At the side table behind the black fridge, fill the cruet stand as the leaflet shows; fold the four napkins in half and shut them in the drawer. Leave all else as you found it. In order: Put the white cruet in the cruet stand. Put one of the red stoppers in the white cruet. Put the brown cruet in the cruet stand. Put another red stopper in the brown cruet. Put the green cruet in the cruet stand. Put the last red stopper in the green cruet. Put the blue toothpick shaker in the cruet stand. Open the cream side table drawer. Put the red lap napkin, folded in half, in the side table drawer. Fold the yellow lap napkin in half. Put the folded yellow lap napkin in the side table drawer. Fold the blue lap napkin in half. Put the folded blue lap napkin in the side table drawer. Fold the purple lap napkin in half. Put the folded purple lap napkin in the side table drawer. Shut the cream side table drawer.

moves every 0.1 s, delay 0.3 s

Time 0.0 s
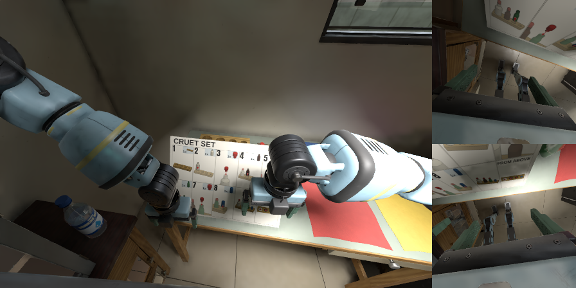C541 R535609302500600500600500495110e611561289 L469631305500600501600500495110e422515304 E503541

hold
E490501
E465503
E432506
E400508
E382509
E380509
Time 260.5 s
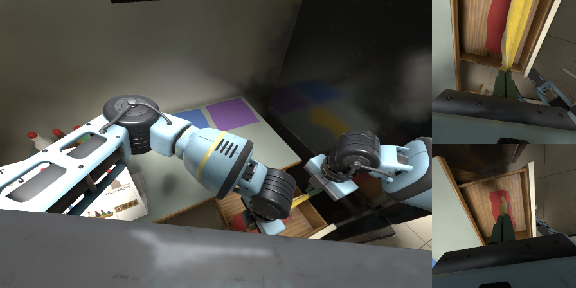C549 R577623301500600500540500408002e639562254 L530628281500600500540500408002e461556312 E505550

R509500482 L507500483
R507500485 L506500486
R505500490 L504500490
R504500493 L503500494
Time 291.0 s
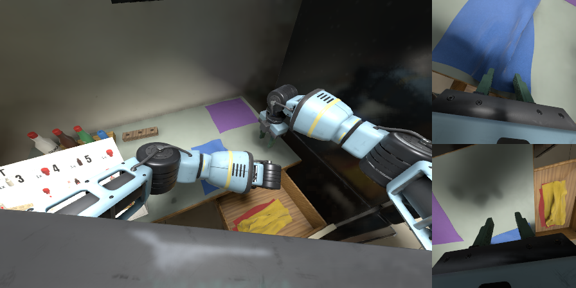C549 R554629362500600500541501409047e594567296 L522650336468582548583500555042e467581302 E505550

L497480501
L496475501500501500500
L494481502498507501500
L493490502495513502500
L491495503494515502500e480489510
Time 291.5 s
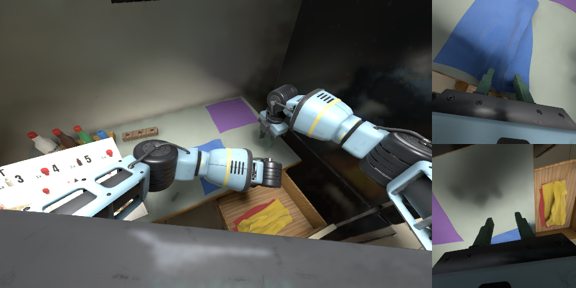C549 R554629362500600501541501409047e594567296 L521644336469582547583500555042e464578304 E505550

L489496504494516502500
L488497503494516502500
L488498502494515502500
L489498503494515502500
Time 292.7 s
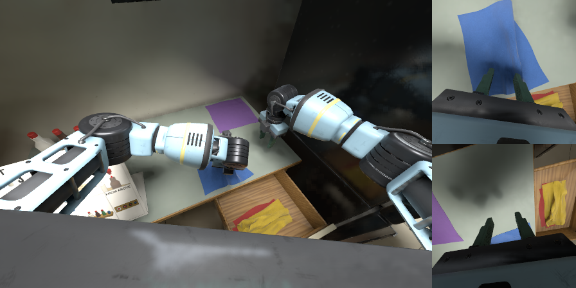C549 R554629362500600501541501409047e594567296 L508637339491592538599514489042e437566313 E505550

L488496502494516502500
L488497502493516501500
L488497502493516501500
L487497503494515502500e487491501
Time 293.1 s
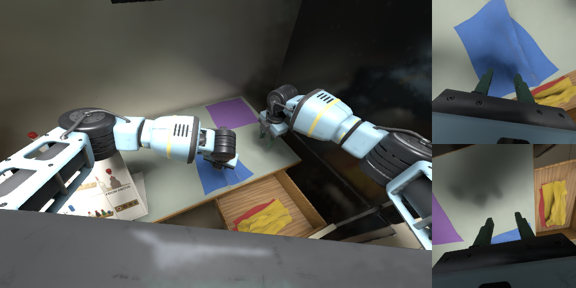C549 R554629362500600500541501409047e594567296 L502636340497595531593515465045e430563313 E505550

L488497502494515502500e489490501
L487497502494516502500
L488496503494517502500
L487497502494516502500
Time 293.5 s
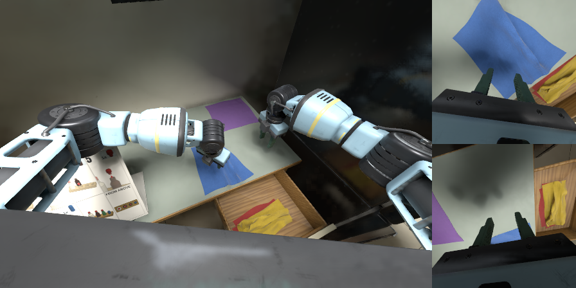C549 R554629362500600500541500409047e594567296 L497634341501598521581512443045e423560313 E505550

L487497502494515502500
L487497502494515502500
L487497502494515502500
L488497502495514501500
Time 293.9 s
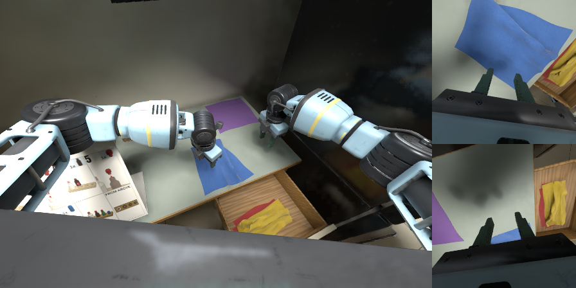C549 R554629362500600500541501409047e594567296 L491633342502599512564508424045e419558312 E505550

L490497502496512501500
L493498501497508501500
L496499500498505501500
hold
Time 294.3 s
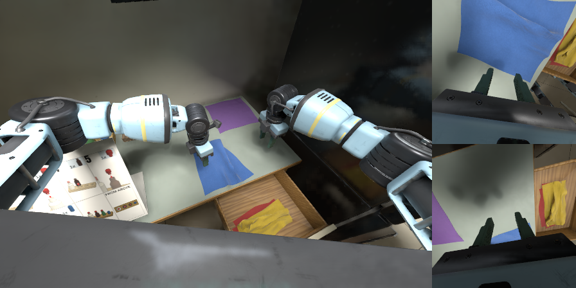C549 R554629362500600500541501409047e594567296 L486631343501600503546502411045e416557312 E505550

hold
L500500500
hold
R500500500500501500500
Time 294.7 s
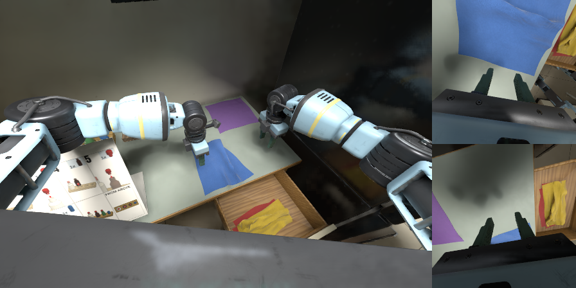C549 R554629362500600500541501409047e594567296 L484631343500600500541500409045e416556312 E505550

R500500500500503500500
R499500500500505500500 L500500501500501500500
R498501500500508500500 L500501501
R498501500500511500500
R497500500500514500500 L501502500
R496500500500517500500 L501502500
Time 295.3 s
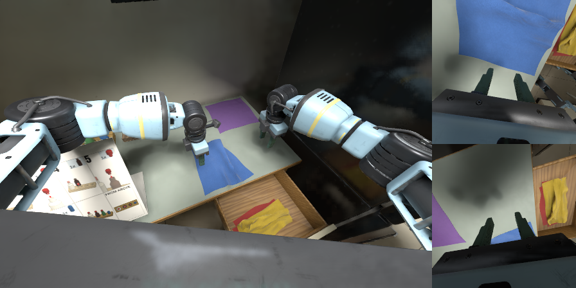C549 R553629362500600500533501406047e594567296 L484631343500600500540500408045e416556312 E505550

R496501500500518500500 L500503501500501500500
R497501499500518500500
R497501499500518500500 L500502501
R496501500500518500500 L501502501
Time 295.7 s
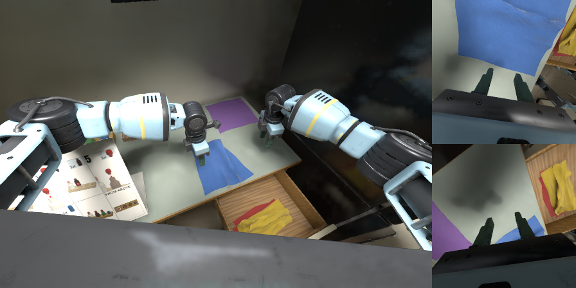C549 R552629362500600500510500400047e593568296 L484632343500600500539500408045e417557312 E505550

R496501500500518500500 L500502500500501500500
R496501500500518500500 L500502500
R496501499500517500500 L500502501
R496500499500517500500 L500502501
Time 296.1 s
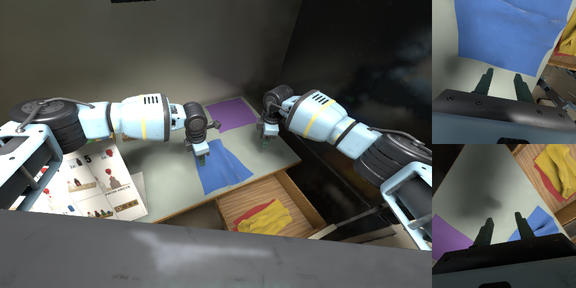C549 R550629362500600500482500402047e592568297 L485633343500600500538500408045e417557312 E505550

R497500500500518500500 L500502501500501500500
R497501500500518500500 L500503501
R497501500500518500500
R496501500500518500500 L500502500
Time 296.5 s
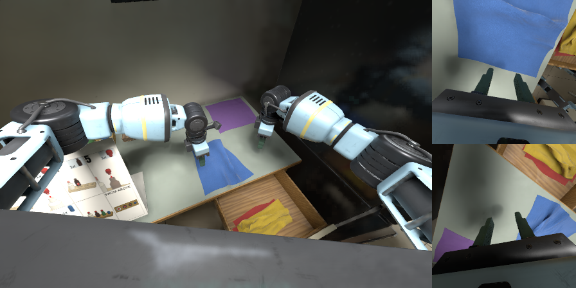C549 R549630362500600500456500410047e590569297 L485634344500600500538500407045e417558312 E505550

R496501500500518500500 L501502500500501500500e502497501
R496501499500518500500 L501502501
R495501499500518500500 L500501501
R494502500500517500500 L500502501
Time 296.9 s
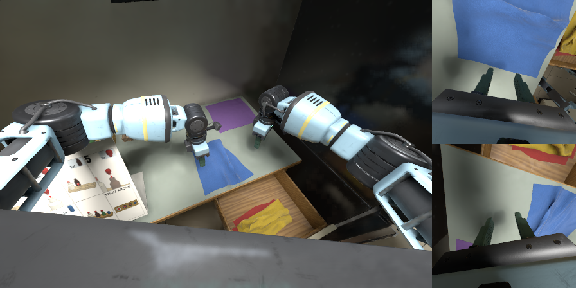C549 R547630362500600500433500426047e589570297 L485635344500600500537500407045e418558312 E505550

R492503500500517500500 L500502501500501500500
R490503499500518500500 L501502501
R489504498500519500500 L501502500
R490504499501518500500 L500502500
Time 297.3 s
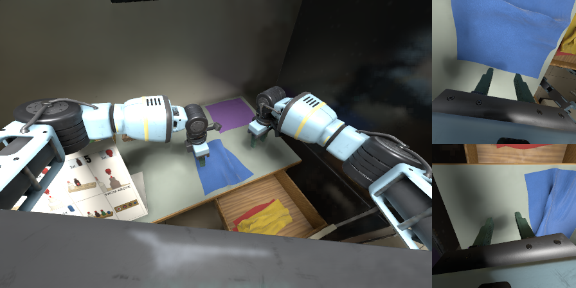C549 R544631361500600500416500446047e587571297 L485635344500600500536500407045e418558312 E505550

R490504499501517500500 L500502501500501500500
R489504499500517500500 L501502501
R489504499500518500500 L501502500
R490504499500518500500 L500502501
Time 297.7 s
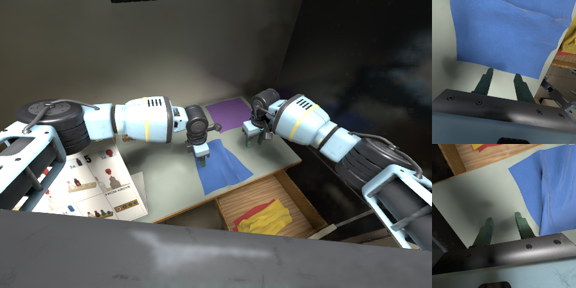C549 R540633361500600500404500471047e584573297 L485636345500600500535500406045e419558312 E505550

R490504499500518500500 L500502501500501500500
R490504499500518500500 L500502501
R490504499500518500500 L500502501
R489504499500518500500 L500502501
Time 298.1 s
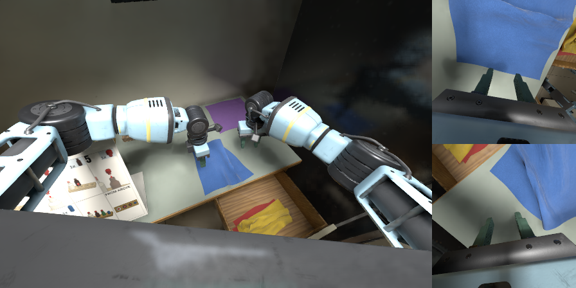C549 R535634360501600500400501499047e580574298 L485637345500600500534500406045e419559312 E505550

R490504499500518500500 L500502501500501500500
R490504499500517500500 L500502500
R489504499501517500500 L501502500
R490504499501518500500 L500502501
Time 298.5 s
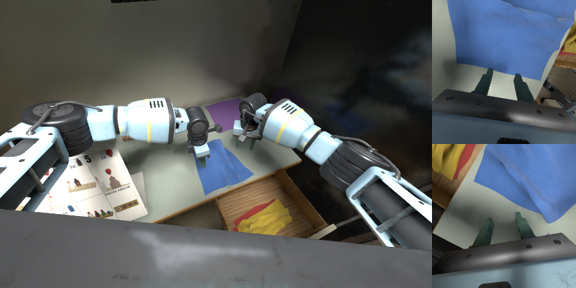C549 R531636360501600499404501526047e576576298 L485638345500600500533500406045e420560312 E505550

R490504499500519500500 L500502501500501500500
R490504499500518500500 L500502501
R490504499500518500500 L500502501
R489504499500517500500 L500502501
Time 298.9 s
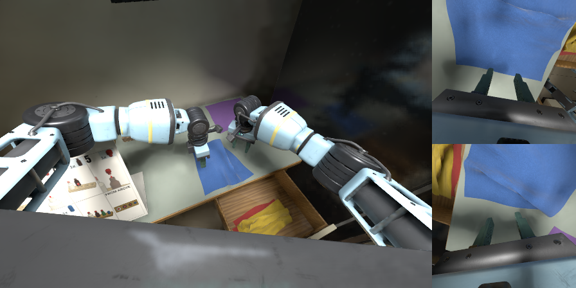C549 R526638359501600500414501552047e572577298 L485639346500600500532500405045e420560312 E505550

R491504499500515500500 L501502500
R493503499500512500500 L501502500500501500500
R495502500500509500500
R497501500501506500500
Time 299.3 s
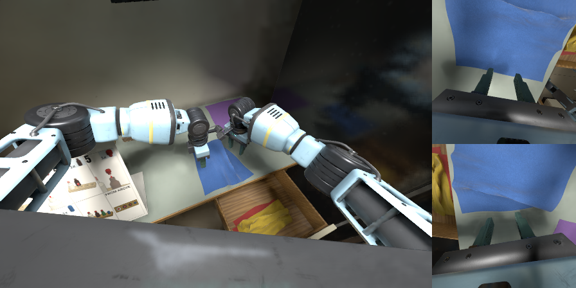C549 R522640359501600499430501572047e568578298 L485640346500600500532500405045e421561312 E505550

R498501500501503500500
L500500500
R500500500
hold
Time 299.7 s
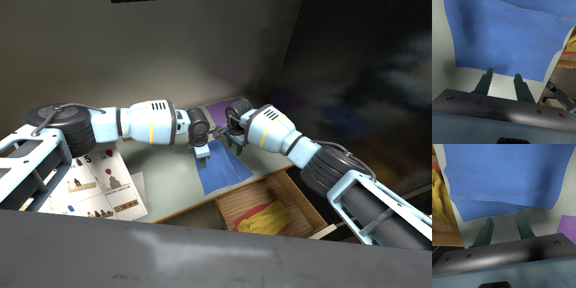C549 R520640359501600500438500578047e567579298 L486640346500600500531500405045e421561312 E505550

L500501500
R500503500 L500503500
R500506500 L500506500
R499511499499500501500 L500511500
R498515499 L500516500
R498517498 L500518500
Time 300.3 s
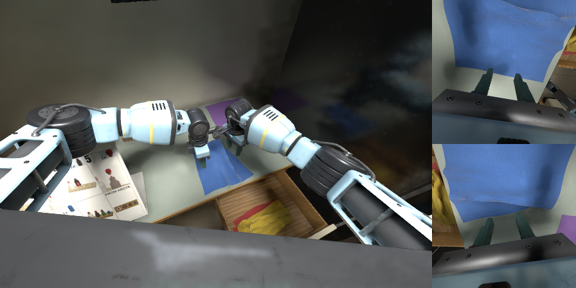C549 R520641359501600500438500578047e566579297 L485641346500600500531500405045e421562312 E505550

R498516498 L500517500500499500500
R500513499 L500512500
R500508500 L499508500
R500504500 L500504500
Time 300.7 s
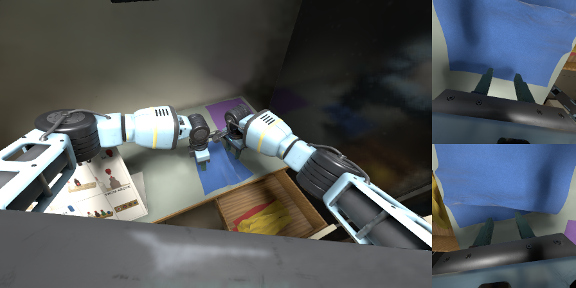C549 R519648358500600499438501578047e564582296 L485648346500600500531500405045e423566311 E505550

hold
hold
hold
R499501500 L500501500
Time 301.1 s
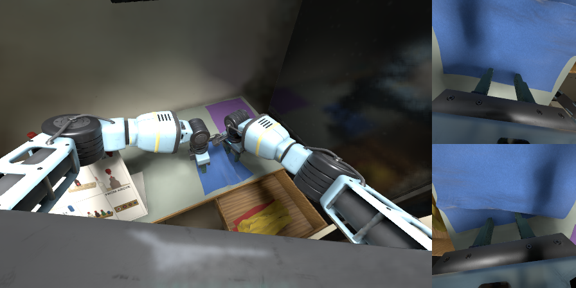C549 R519651358500600499438500578047e563582296 L485651346500600500532500405045e423567311 E505550

R500502500 L500502500
R500503500 L500503500
R500504500500500500497 L500503500
R500504500 L500504500
R500505500
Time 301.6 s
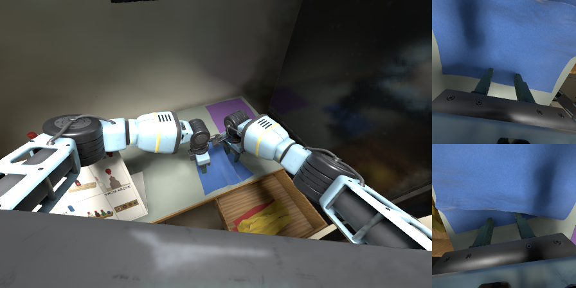C549 R519651358500600499438500578047e563582296 L485652346500600500532500405045e423567311 E505550

hold
R500504500
L500504500
R500503500500500501503
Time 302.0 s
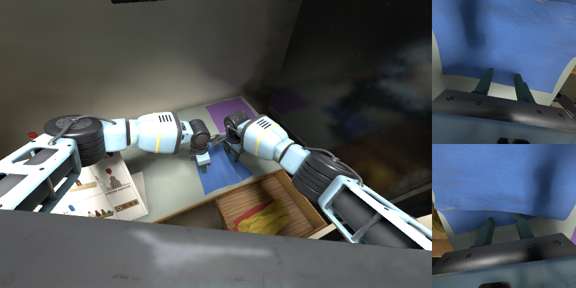C549 R519652358500600500438500578044e562582296 L485652346500600500532501405045e423568312 E505550

hold
hold
R501503499500500500497
hold
hold
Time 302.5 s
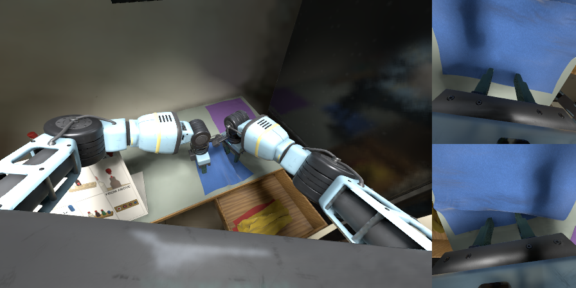C549 R519652358499600500438500578047e563582296 L485652346499600500532501405045e423568311 E505550

hold
R500503500500500500497 L500504500500500500496
L500503500
hold
hold
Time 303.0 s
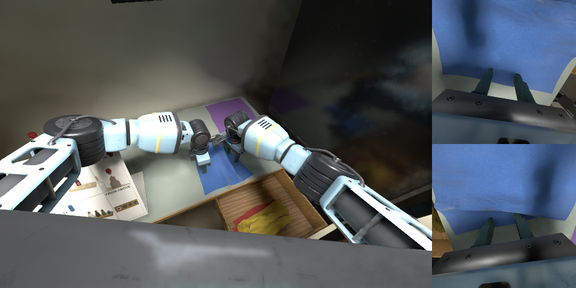C549 R519652358500600500438500578041e563583296 L485652346499600501532501405044e423567311 E505550

R500503501500500500496 L500503500499500499495
hold
R500503500500500501497
R500504500 L500504500
